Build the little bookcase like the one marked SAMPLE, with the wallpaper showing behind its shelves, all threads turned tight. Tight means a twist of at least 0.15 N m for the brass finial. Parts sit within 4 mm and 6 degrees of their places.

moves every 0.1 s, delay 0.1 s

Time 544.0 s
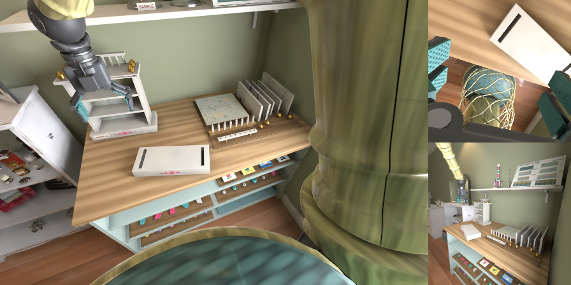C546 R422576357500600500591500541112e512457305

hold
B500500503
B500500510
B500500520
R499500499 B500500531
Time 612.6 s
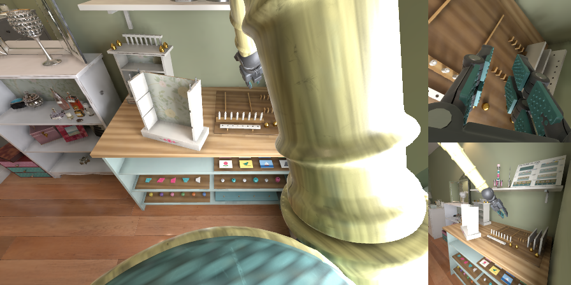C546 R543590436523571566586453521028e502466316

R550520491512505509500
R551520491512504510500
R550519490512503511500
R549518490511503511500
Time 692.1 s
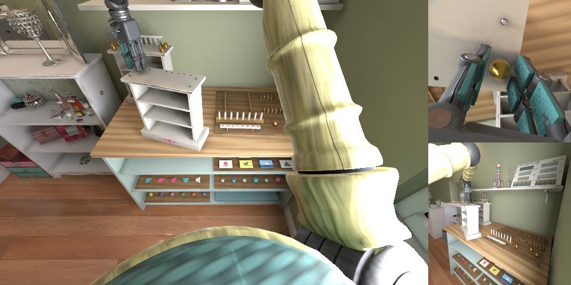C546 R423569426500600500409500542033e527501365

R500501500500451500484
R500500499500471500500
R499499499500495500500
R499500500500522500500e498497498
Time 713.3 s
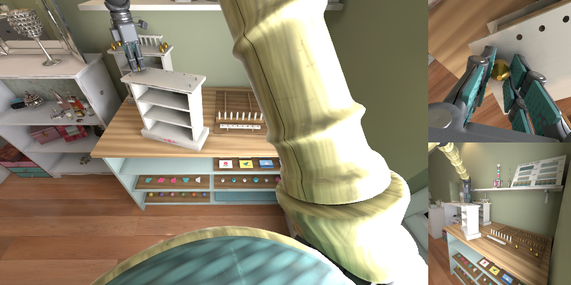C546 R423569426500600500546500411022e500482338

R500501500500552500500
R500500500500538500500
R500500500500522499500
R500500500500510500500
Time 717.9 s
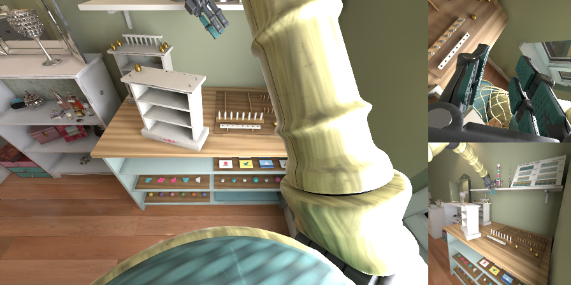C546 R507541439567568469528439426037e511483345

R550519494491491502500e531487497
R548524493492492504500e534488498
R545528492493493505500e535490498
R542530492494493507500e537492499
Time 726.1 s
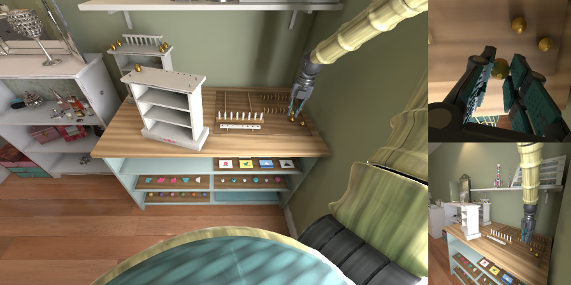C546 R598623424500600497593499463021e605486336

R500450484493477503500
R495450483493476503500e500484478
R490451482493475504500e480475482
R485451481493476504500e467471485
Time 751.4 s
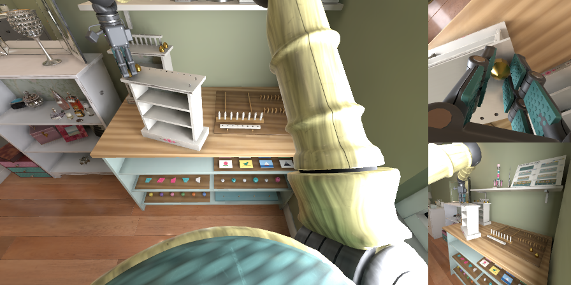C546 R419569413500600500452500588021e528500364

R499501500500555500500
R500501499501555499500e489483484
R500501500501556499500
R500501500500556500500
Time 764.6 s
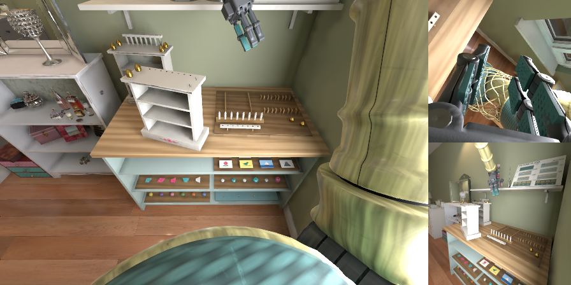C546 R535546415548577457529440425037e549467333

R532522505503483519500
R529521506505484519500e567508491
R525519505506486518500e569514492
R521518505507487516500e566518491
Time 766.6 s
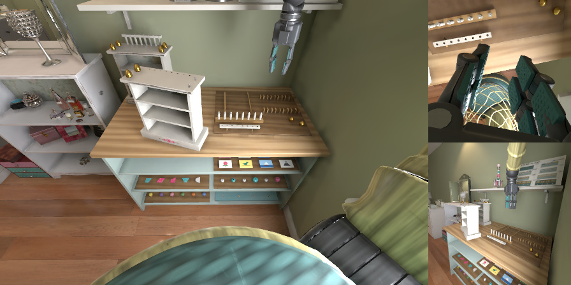C546 R564570421504600497587495452037e618484321

R499500500
hold
hold
Re497497499
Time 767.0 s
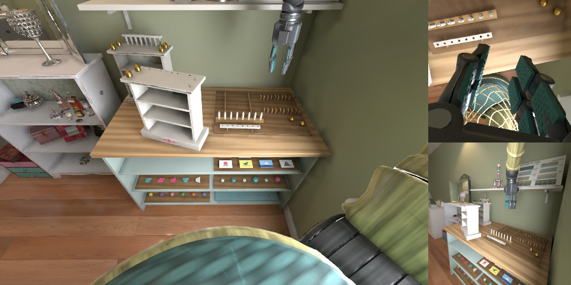C546 R564570421504600497587495452037e617482320

Re486488497
Re476480494
Re472478494
R499499499e471479495
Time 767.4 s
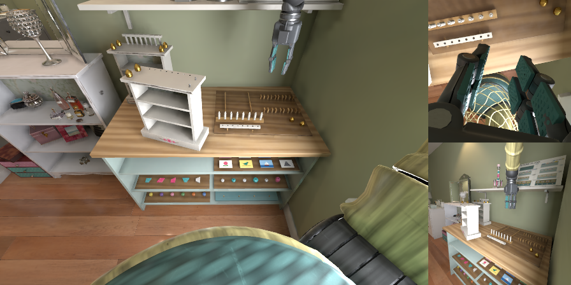C546 R564570421504600497587495452037e611477319

Re470480495
Re469481496
R499500499e468483496
R499500499e468484497
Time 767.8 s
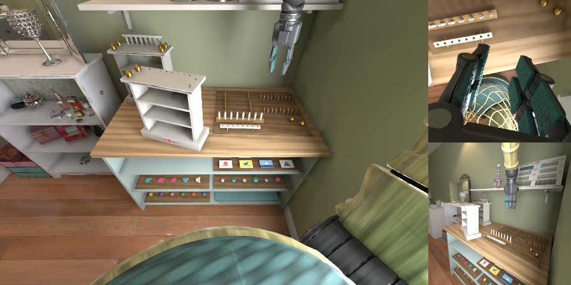C546 R564570421504600497587495452037e598469317

Re468486498
R500500500e467487498
Re467489499
Re472491499
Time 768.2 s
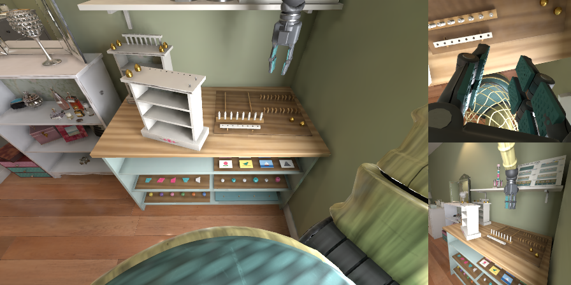C546 R564570421504600497587495452037e584462316

hold
hold
hold
R503504501499504499500
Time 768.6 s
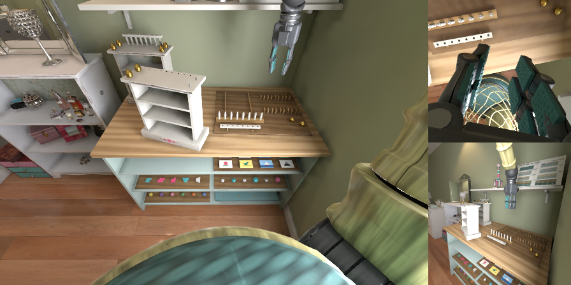C546 R564570421504600497587495452037e577460315

R507510502499508498500
R512518504498513497500
R517524505498517496500
R520528507498520495500
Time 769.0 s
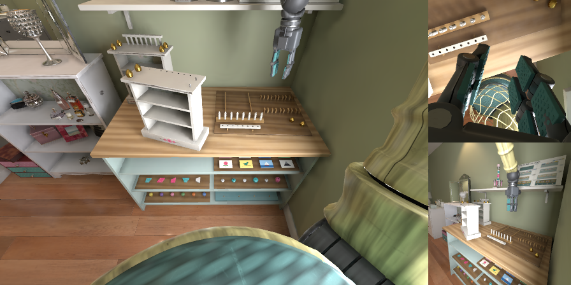C546 R568576423507600494579491439037e574461319

R522531508498522495500
R523532509499523495500
R523533509500524495500
R523533509502524495500
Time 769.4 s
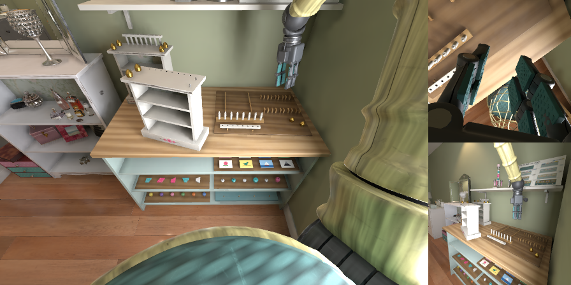C546 R578589426511599488554484417037e566466330

R524533510503523496500e492518526
R524534511503523497500e498520525
R525534512504524498500
R525534513505524500500
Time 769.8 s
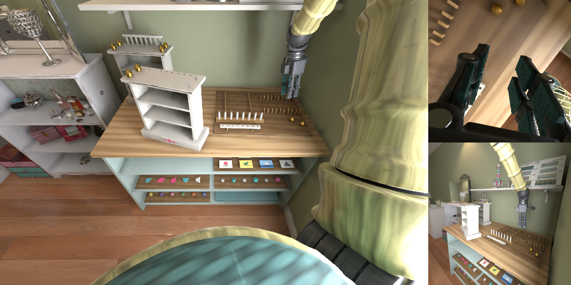C546 R588604431512599488520485403037e562474342

R524533512506523501500
R526533507507523502500
R525533502507522503500
R522531499506520503500
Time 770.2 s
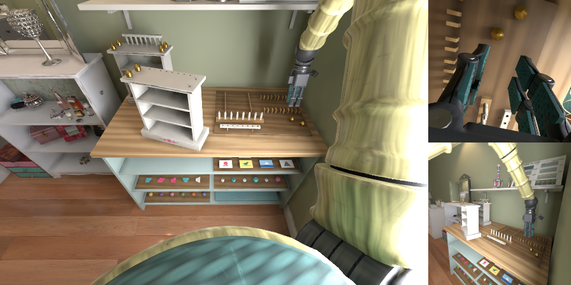C546 R600619435506600493485494401037e565483351

R517526498505516503500
R511519498504512503500
R506512499503508502500e513504501
R503505499
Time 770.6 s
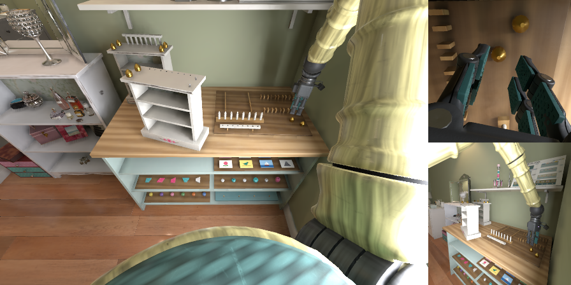C546 R606629435501600498465498406037e572489354

R500501499501501500500
hold
hold
hold
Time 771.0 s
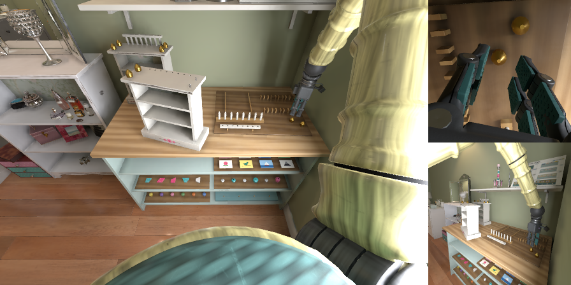C546 R607631435500600500462500408037e574489354

R500499500
R500498500
hold
hold
R499499499
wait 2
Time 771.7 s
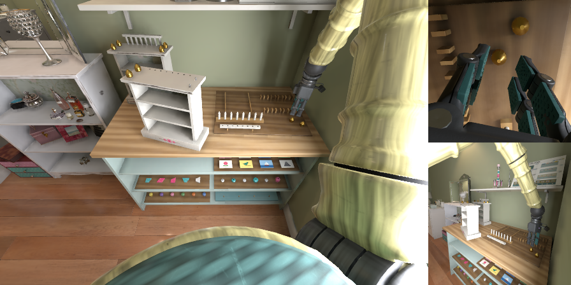C546 R607631434500600500462500408037e574489354

R499508500
R498518500
R499523500
R499521500
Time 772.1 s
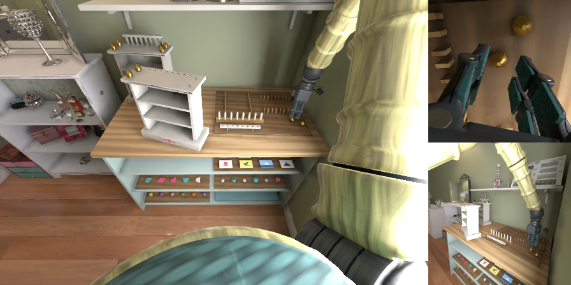C546 R607636435500600500462500408037e574491356

R499517500
R499513499
R499507499
hold
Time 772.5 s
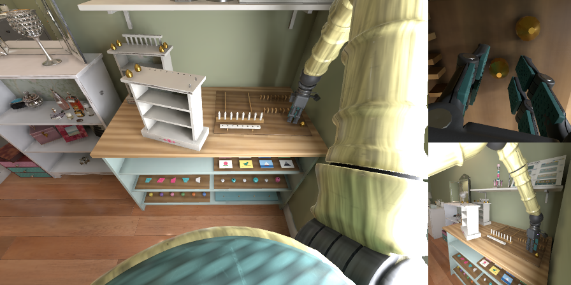C546 R607643435500600499462500408037e575496359

hold
R500499500501500499481
hold
R499499499500500500500
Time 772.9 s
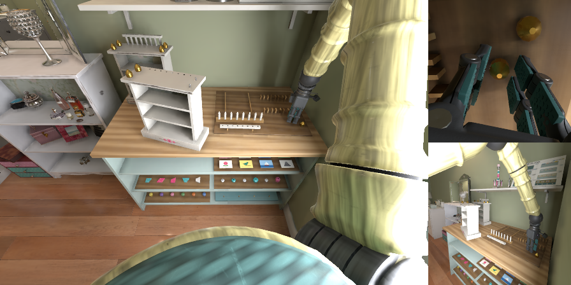C546 R607643435501600500462501408025e575496360

R499499499
hold
R500499500500500500495
hold
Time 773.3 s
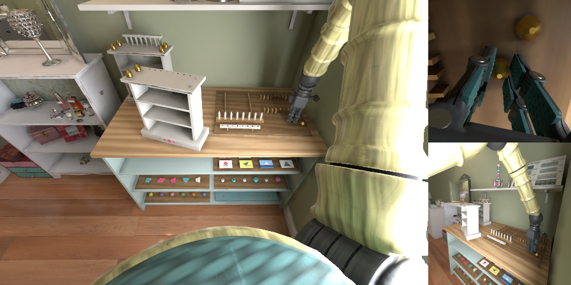C546 R606643435501600500462500408021e575496360

hold
hold
R499487499
R499474499
R499466499
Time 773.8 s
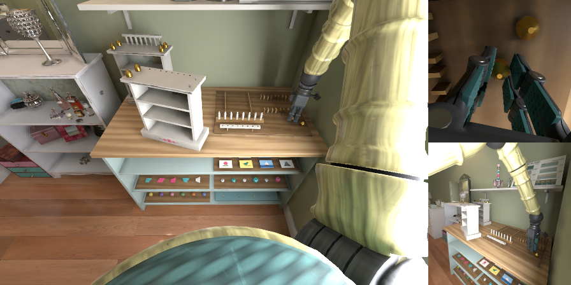C546 R606640434501600500462500408021e575495358

R498467499e499484486
R495475499499498500500e497487488
R490482497499496500500e492489492
R477483494499493498500e483486492
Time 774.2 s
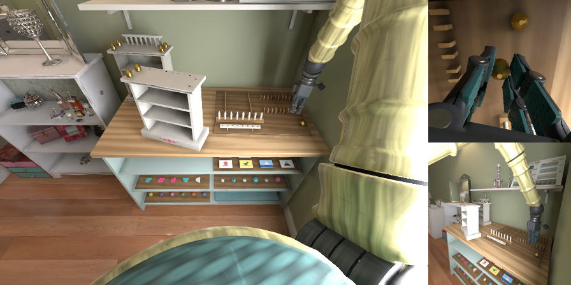C546 R605628435500600500463500407021e573488353

R464479492498489497500
R456474491498486497500
R453473491498484497500
R454472493498484497500
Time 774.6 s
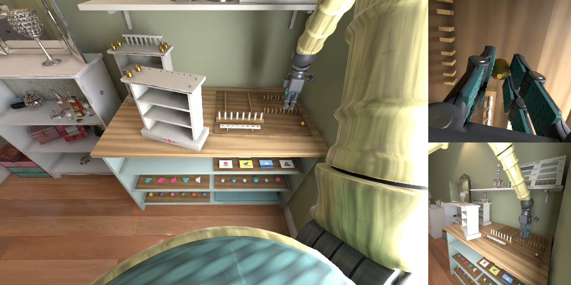C546 R589618431505600498481499402021e563480348

R454470495497485498500
R454469496497485498500e478484482
R454468497497484499500e481485482
R456467497497484499500e482487483
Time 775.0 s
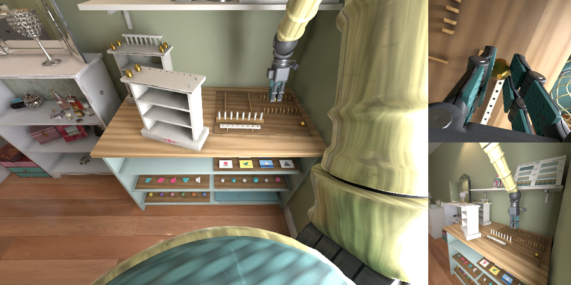C546 R569605429509599496504496400021e550472340

R456467499497484500500
R456466499498484500500
R457466499498484500500
R457465499498484501500
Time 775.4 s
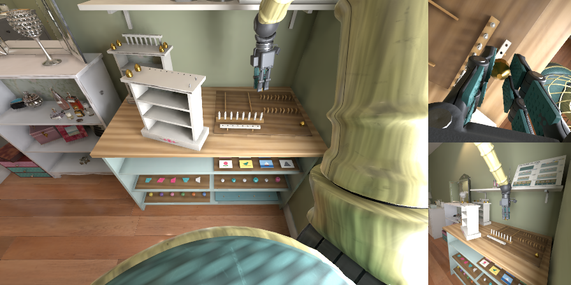C546 R550591429511599495528492404021e542466333

R456466498498484502500
R456467497498484502500
R456468495499484502500e500492487
R455469493499483503500
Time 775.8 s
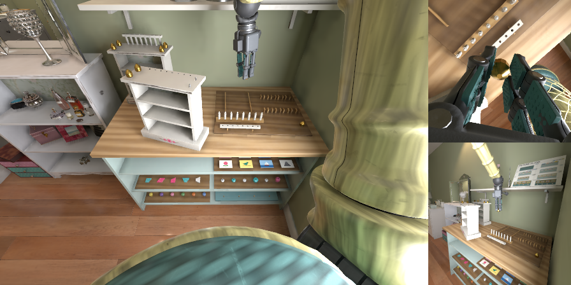C546 R531576428511599495551490414021e538462326

R455471490499483503500
R453475486499484503500
R451478482500484504500
R452483477500483504500
